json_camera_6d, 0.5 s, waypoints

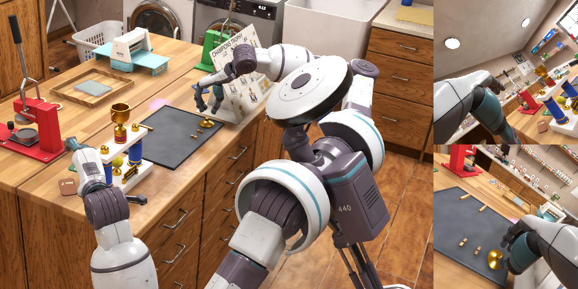R -31 -138 2203, -8 86 51, -89 -29 35, 23, tips 22 36 153, 34 80 155, 9 79 155. L -353 73 1518, -43 21 88, 27 96 -10, 119, tips 21 14 152, 30 -130 154, 6 -130 154. Base. Camera 1081, 8 -86 -51
{"right": {"position": [-0.031, -0.138, 2.203], "rotation": [-0.449, 0.424, -0.786, -0.890, -0.290, 0.352], "gripper": 0.023, "thumb": [0.022, 0.036, 0.153], "index": [0.034, 0.080, 0.155], "middle": [0.009, 0.079, 0.155]}, "left": {"position": [-0.353, 0.073, 1.518], "rotation": [0.862, -0.191, 0.470, 0.265, 0.959, -0.096], "gripper": 0.119, "thumb": [0.021, 0.014, 0.152], "index": [0.030, -0.130, 0.154], "middle": [0.006, -0.130, 0.154]}, "base": [0.000, 0.000, 0.000]}

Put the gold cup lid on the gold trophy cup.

{"right": {"position": [-0.033, -0.110, 2.219], "rotation": [-0.443, 0.426, -0.789, -0.893, -0.289, 0.345], "gripper": 0.023, "thumb": [0.022, 0.036, 0.153], "index": [0.034, 0.080, 0.155], "middle": [0.009, 0.079, 0.155]}, "left": {"position": [-0.353, 0.073, 1.518], "rotation": [0.862, -0.191, 0.470, 0.266, 0.959, -0.097], "gripper": 0.119, "thumb": [0.021, 0.013, 0.152], "index": [0.030, -0.130, 0.154], "middle": [0.006, -0.130, 0.154]}, "base": [0.000, 0.000, 0.000]}
